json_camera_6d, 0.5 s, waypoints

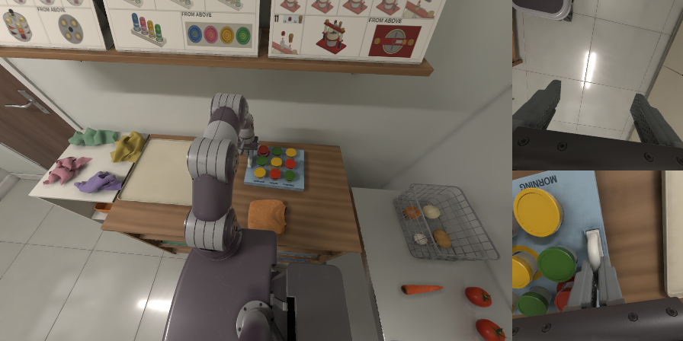R -32 -76 942, 7 57 82, -99 -8 14, 11. L -411 748 288, 0 54 84, -7 84 -54, 94. Base. Head -86 57. Camera 838, 0 -54 -84
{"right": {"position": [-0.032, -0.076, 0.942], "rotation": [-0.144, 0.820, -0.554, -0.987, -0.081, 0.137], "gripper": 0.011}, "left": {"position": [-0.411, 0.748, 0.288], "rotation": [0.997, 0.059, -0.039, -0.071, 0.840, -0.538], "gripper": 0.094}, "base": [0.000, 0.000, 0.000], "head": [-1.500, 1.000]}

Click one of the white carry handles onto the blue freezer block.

{"right": {"position": [-0.029, -0.072, 0.944], "rotation": [-0.142, 0.837, -0.529, -0.990, -0.116, 0.081], "gripper": 0.000}, "left": {"position": [-0.411, 0.748, 0.288], "rotation": [0.997, 0.059, -0.040, -0.071, 0.840, -0.538], "gripper": 0.094}, "base": [0.000, 0.000, 0.000], "head": [-1.498, 1.000]}
